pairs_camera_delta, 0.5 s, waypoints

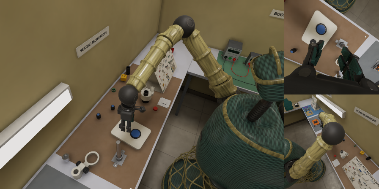R -78 159 910, -8 68 73, -19 70 -68, 56. Base. Camera 1020, 7 -69 -72

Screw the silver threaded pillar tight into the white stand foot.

position x=-41 y=+53 z=-63 rotation rx=-0.1 ry=-1.2 rz=-1.0
